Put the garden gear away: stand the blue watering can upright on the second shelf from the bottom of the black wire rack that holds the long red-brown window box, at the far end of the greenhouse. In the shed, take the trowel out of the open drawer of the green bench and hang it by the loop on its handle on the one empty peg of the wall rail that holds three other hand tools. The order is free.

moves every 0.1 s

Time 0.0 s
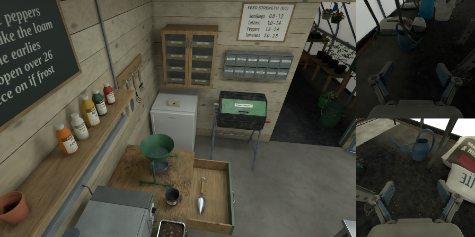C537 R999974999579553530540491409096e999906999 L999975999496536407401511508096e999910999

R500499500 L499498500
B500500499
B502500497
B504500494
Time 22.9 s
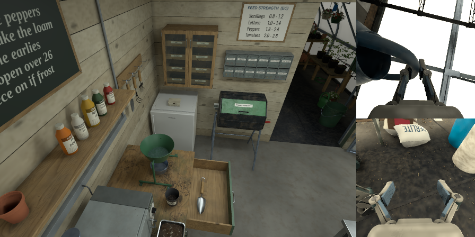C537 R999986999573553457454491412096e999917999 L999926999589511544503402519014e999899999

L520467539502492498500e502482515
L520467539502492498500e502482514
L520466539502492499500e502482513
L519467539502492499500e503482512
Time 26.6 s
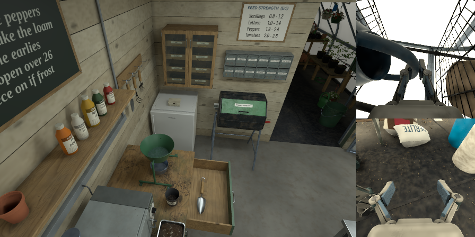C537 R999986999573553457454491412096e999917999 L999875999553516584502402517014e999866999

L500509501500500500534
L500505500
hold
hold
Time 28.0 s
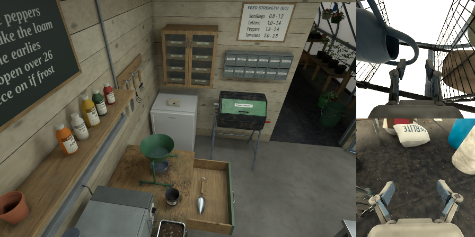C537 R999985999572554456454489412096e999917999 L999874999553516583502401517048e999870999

R505497499500499502500 L482497450500502500500
R505497499500499502500 L487500450501505500500e497504499
R505497499499500502500 L496506457502509501500
R505497500 L505512464503514501500
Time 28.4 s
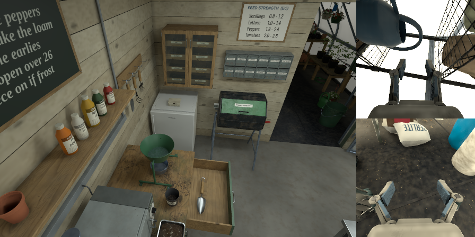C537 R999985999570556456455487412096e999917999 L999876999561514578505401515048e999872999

R506497500499500502500 L510515470504518501500
R507496500 L512515475504519502500
R507496501499500502500 L512515478504519502500
R507496501499500502500 L512515478504519501500
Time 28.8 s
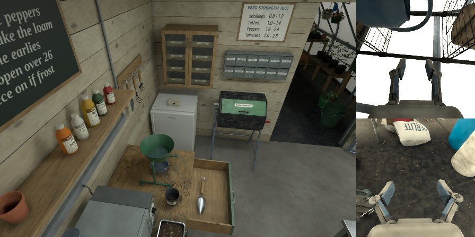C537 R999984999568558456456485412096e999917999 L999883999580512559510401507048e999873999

R507495501499501502500 L510516477504519501500
R507495502 L507516476504519502500
R507495503500501501500 L503516473504519502500
R507495503500501501500 L500516471504519502500
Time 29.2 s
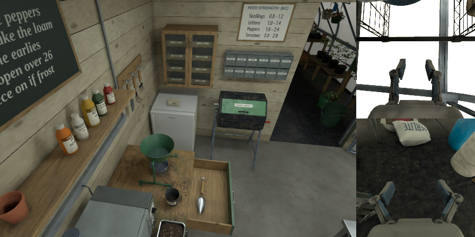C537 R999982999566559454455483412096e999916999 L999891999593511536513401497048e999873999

R507495503499501502500 L497516470504519502500
R506494503 L494516469504518502500
R506494503499501501500 L493517469504518502500
R506494504499502501500 L492517469504519503500
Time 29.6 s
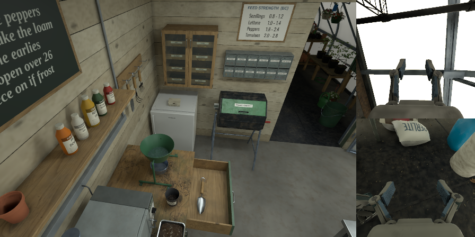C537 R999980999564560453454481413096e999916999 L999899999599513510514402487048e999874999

R506493504499502500500 L489516468504519503500
R505494504499501500500 L486516468504519502500
R504494504499502500500 L483516468504519502500
R505493504499502500500 L481516468504518502500
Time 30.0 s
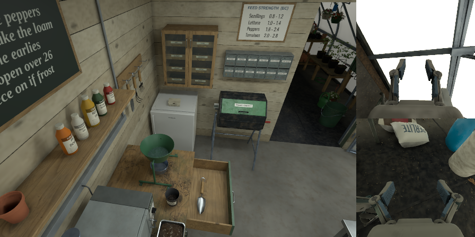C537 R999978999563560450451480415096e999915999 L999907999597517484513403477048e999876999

R505492503499502500500 L478516468504518502500
R504493503499502500500 L478514470504517501500
R502495502 L486508482503511501500
L495502494
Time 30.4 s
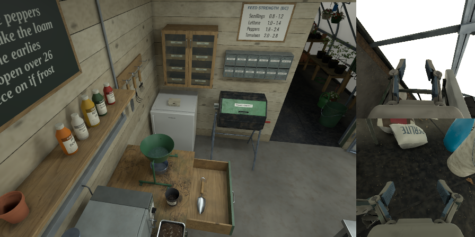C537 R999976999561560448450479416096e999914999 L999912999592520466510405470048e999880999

L499499500500501500500
hold
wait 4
R499498501
hold
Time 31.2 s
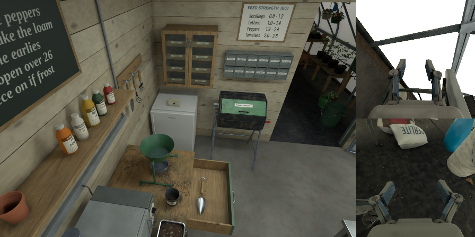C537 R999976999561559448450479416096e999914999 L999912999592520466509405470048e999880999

hold
hold
R503496501500501500500 L488506487502508500500
R505494502500502501500 L477514474504516501500
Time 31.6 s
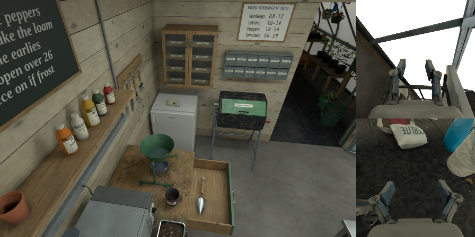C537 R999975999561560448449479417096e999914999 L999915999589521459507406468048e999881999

R505493503500503501500 L471517470505518501500
R504492503499503500500 L468516470505518501500
R503491503 L465516470505518500500
R503491503499502500500 L463517471506519500500
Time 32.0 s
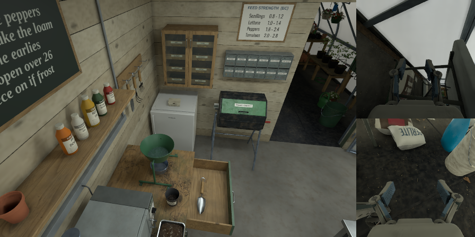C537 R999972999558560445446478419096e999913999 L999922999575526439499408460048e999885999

R503491503499503500500 L462517471506519500500e489507495
R503491502499503500500 L462517472506519499500
R503492502499503499500 L460517473506518499500
R504491502499503499500 L459517474506518499500
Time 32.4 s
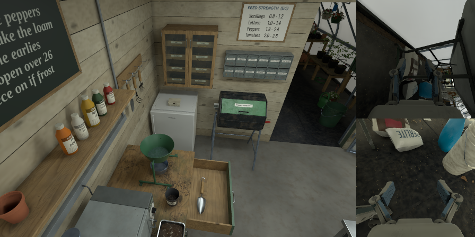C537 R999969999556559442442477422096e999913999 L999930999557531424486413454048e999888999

R504491502499502500500 L457518475507519498500
R503491501499502500500 L456519475507519498500
R504491501499503500500 L456518475506518498500
R504491501499503500500 L455518475506518497500
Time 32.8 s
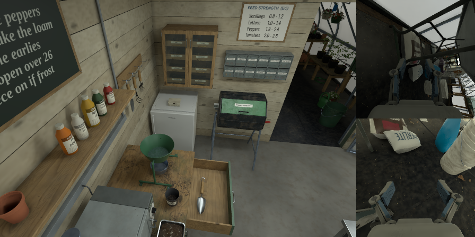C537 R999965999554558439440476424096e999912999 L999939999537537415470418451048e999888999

R504491500499502500500 L455519476507518496500
R504491500499502500500 L454519476507518496500
R505493500499502499500 L454518475506518496500
R506493500 L454518474505518495500e506504499
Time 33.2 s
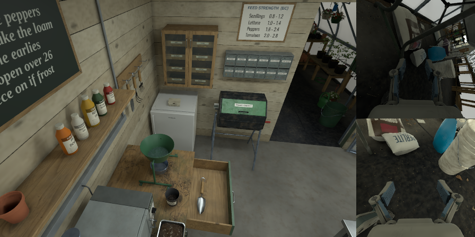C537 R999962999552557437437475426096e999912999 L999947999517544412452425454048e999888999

R505494500499501500500 L454517474505517495500e508506497
R505495500 L455515473505517494500e512507497
R505495500 L455514472504517494500
R505496499499501499500 L455513471503516494500
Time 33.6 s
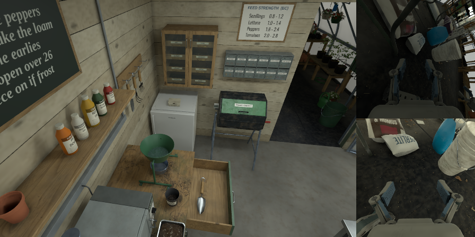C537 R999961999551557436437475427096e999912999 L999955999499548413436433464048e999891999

R504496499 L456510470503516493500
R504496500 L457508469502516492500
R504496500 L457505467501516491500
R503497500 L457503466500515491500
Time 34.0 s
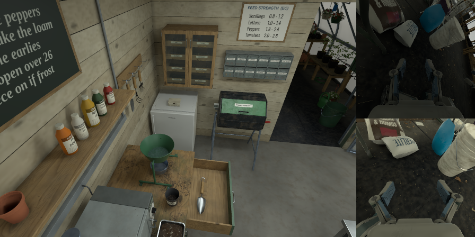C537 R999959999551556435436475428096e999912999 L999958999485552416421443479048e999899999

R502497500 L458501466500515491500
R502497500 L460500467500514491500
R502497500 L467499473500512493500
R502498501 L476499481500509495500
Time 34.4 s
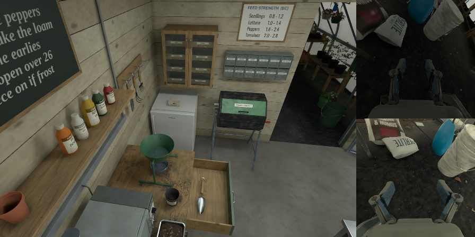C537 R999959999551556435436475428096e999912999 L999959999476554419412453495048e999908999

L488499490
hold
hold
L500499501
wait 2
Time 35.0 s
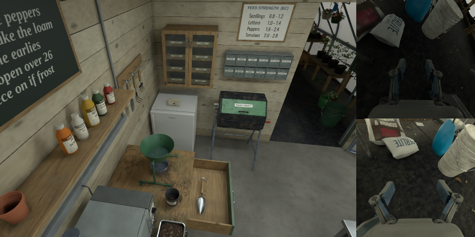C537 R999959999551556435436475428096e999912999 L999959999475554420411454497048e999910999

B499498495
B496490483
B492480467
B487470452
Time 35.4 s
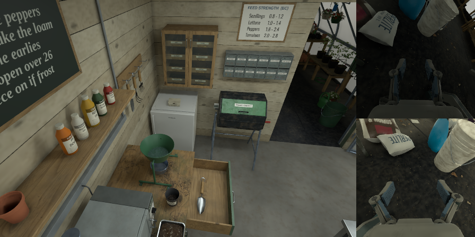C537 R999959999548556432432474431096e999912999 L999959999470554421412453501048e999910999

R497500500 B484464441
L498497501499500499500 B482461435
B482461433
B483464437
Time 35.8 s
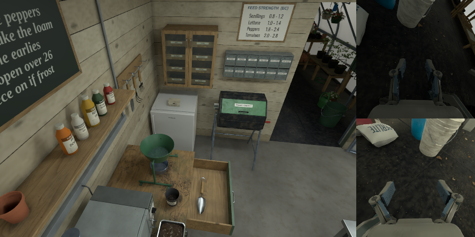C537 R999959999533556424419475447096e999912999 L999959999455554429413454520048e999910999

B486470447
B490478461
B494487477
R502498499500501501500 B499496491
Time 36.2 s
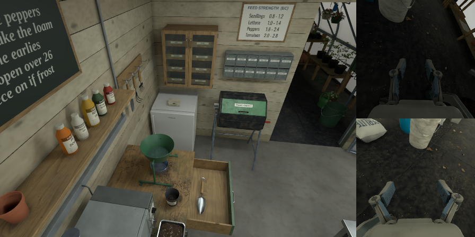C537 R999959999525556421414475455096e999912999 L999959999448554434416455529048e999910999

B507500496
R502498500 B516500493
R500499500 B525499487
B533498482
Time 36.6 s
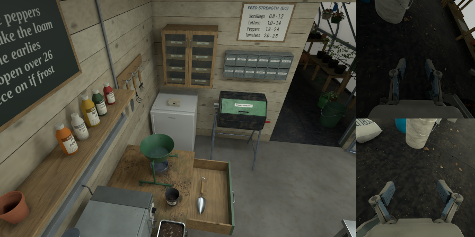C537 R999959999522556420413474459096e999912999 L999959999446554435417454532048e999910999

B540497478
B547497474
B553497470
B558497467
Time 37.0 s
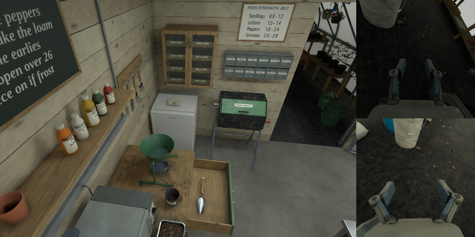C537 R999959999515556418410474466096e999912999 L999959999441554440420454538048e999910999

B563497464
B567496462
B569496461
B570496461
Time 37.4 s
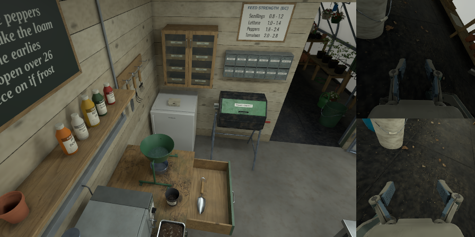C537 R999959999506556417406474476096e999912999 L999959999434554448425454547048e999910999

B570496461
B569495461
B567495462
B564496463
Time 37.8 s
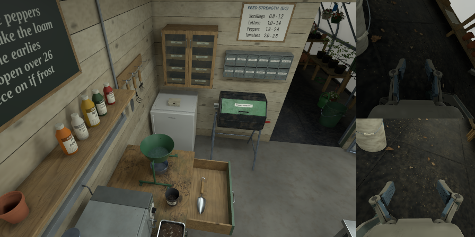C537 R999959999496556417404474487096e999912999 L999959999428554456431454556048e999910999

B560497466
B556497469
B550497472
B542498476
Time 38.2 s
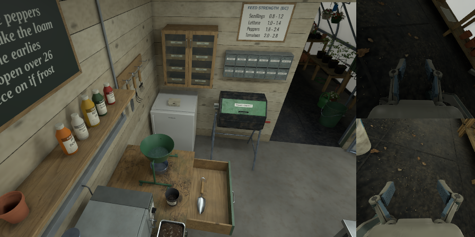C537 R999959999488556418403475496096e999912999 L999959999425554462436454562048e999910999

B535499480
B527499484
B519499489
B511500494
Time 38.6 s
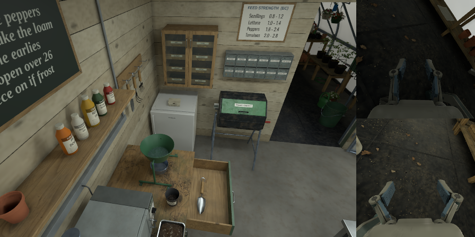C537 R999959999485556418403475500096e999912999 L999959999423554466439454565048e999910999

hold
hold
hold
hold
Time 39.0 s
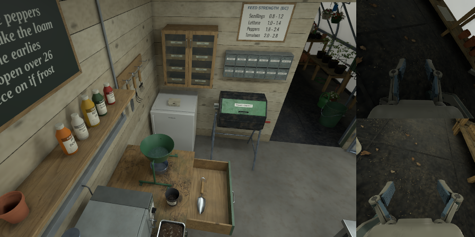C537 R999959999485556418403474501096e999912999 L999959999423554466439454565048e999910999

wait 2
R500498500 L500498500
R500495500 L500495500
R500491500e501496497 L500491499e499496500
R499488499e501493497 L500488499e499493499
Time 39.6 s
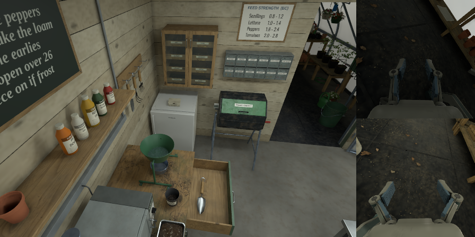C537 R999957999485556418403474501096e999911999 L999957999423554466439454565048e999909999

R499485499499500501500e501490497 L500485500499500501500e499491500
R500484500e502489498 L500484500e498489501
R500479500e503486497 L499479499e498487501
R500476501e503484497 L500476500e498485501
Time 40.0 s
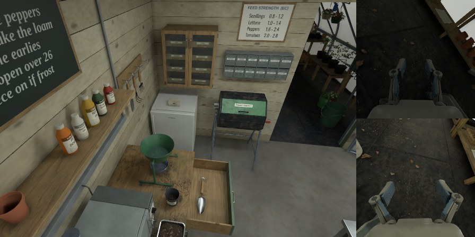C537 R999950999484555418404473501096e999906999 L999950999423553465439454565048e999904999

R500474500500500500500e503484497 L500474501e498484502
R500473500e503484497 L500473500500500500500e498484502
R500475500e503484497 L500474500e498484501
R501478501e502484498 L500478500e499484501
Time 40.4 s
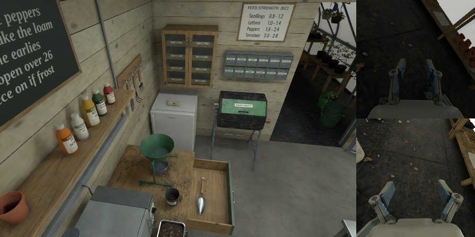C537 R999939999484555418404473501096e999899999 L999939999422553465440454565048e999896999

R501479500e501484498 L501480500e499484500
R500477500e501484498 L501477500e499484501
R500478500e501484498 L500478500e499484501
R501479501e502483498 L500479500e499484500
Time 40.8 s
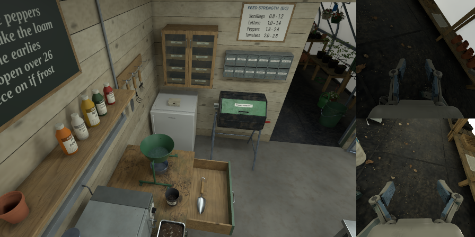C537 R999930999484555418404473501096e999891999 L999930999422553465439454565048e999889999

R501480501e502483498 L500480501e499483500
R500478500e501483498 L501478501e499483501
R500478500e501483498 L501478501e500483500
R500478501e501482498 L500478500e500483500
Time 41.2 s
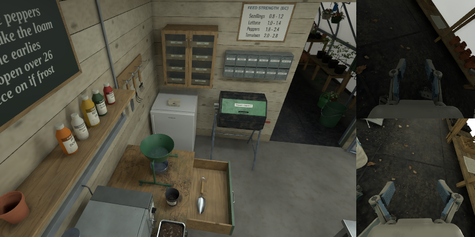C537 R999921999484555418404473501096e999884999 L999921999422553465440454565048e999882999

R501478501e501482498 L500479500e499482500
R501477500e501482498 L501477501e499482500
R500478500e501482498 L501478501e500482500
R500479501e501482498 L501479500e500482500
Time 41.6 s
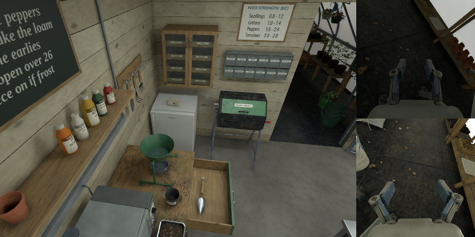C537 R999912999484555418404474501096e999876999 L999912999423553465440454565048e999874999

R501480501e501481499 L500479500e500482500
R501478501e501481499 L500477501e500482500
R500478501e501481498 L501478501e500482500
R500479501e501481498 L501480501e500482500
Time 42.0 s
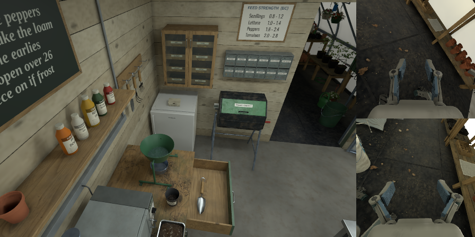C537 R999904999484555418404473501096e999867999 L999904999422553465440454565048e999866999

R501480500e501481498 L500480501e500482499
R501478500e501481498 L500478501e500481500
R501478501e501481499 L501478500e500481500
R501478501e501481499 L501478500e500481500
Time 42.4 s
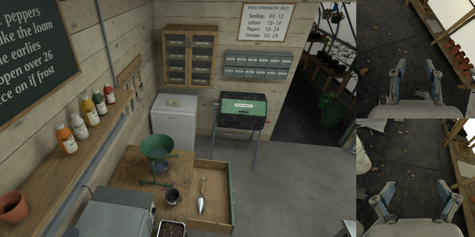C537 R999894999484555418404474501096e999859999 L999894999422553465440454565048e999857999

R501480501e501481498 L501480501e501481499
R500479501e501481498 L501479501e501481499
R500479501e500481499 L501479501e500481500
R501478501e500481499 L500479501e500481500
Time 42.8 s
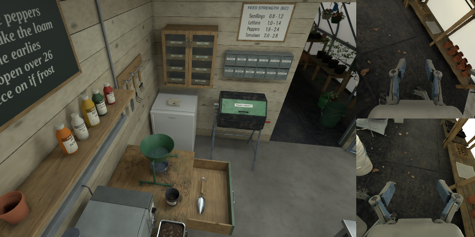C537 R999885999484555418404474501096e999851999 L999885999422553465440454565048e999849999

R501479501e501481498 L500479501e500481499
R501480500e501481498 L501479501501500499500e501481499
R501479500501500499500e500481498 L501479501e501481499
R500479501e500481498 L500479500500500500500e501481499
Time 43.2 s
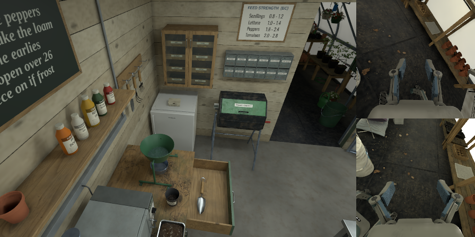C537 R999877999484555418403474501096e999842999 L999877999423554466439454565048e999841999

R500479501500500500500e501480498 L500480500e501480500
R501479501e502479499 L501479501e501480500
R501479501e502480499 L501478501e501480500
R500480501e501480498 L501479501e501481499
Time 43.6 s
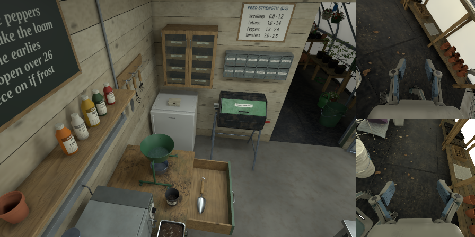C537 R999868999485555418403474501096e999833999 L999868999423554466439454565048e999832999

R500481501e501480498 L500481501e501480499
R501484501e501480499 L500484501e502480498
R501487501e501483499 L501488501e502484498
R501490501e501490498 L501491501e502490499
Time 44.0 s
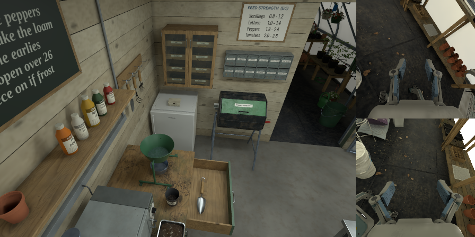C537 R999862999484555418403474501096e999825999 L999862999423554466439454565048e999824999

R500494500e501495498 L501494501e501495499
R500497500 Le501498499
L500497500
hold
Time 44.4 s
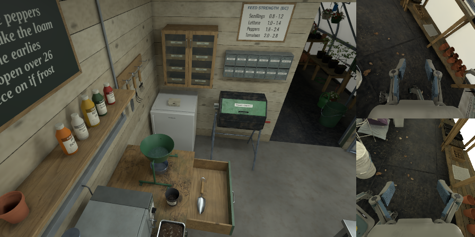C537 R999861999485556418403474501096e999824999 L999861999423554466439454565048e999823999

hold
hold
B501499501
B505495505
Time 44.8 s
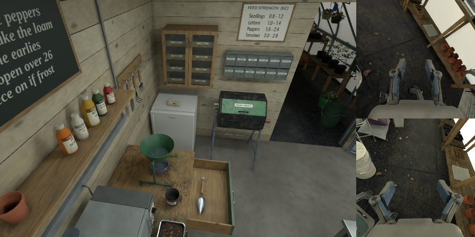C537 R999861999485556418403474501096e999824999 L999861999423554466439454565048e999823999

B511488512
B519480521
B526472529
B532465535
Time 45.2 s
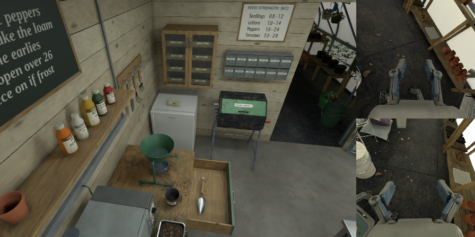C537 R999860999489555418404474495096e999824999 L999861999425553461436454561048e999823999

B537460540
B541457545
B545455549
B547454550
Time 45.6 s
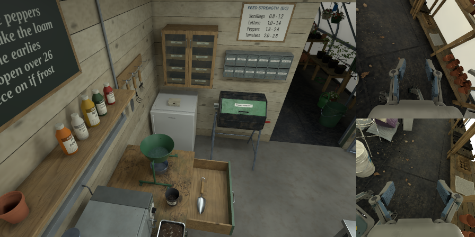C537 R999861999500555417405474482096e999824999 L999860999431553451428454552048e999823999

B547453551
B546453550
B545454549
R501498501 B542457545
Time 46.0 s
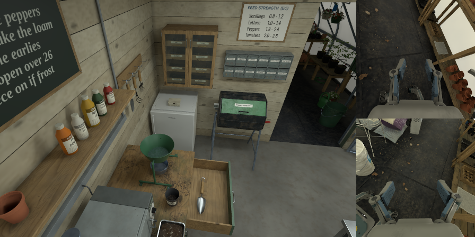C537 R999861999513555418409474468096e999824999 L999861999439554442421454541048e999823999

B538461541
B533466536
L503499501 B526473529
B519480522
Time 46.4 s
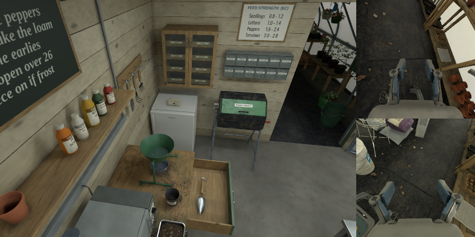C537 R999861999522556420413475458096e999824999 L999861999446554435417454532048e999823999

B512487514
B506494506
B504499501
B507500500
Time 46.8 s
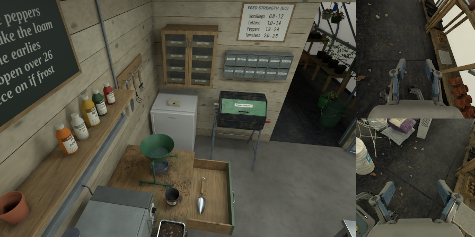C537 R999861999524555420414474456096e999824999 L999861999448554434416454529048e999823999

B513500500
B520499500
B526499500
B531499501
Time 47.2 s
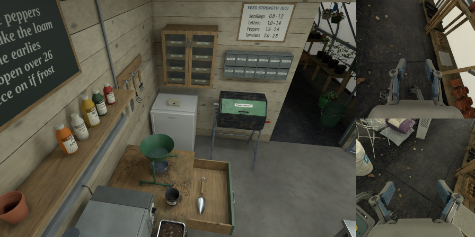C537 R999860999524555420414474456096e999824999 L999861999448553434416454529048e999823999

B537500501
B542500501
B547501501
B552501501
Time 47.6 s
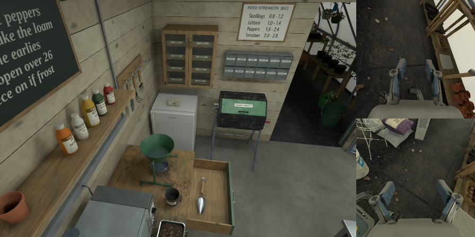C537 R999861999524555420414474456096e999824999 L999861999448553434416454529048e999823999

B556501501
B559500501
B563500501
B566500502
